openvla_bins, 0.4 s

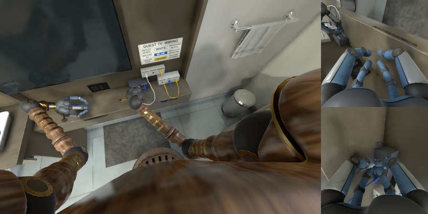R -210 -122 983, -21 -35 92, 54 -82 -19, 13, tips 0 -20 180, 13 0 176, 0 13 176, -16 3 177. L -560 0 899, 62 1 79, -9 99 6, 31, tips 0 26 179, 25 0 179, 0 -25 179, -26 0 179. Base. Camera 870, 0 -45 -89

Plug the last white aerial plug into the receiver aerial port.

133 122 133 128 134 147 0 128 128 128 128 128 128 128 130 129 127 127 129 128 128 128 128 128 128 41 128 128 128 128 128 128 128 128 128 128 128 128 128 128 128
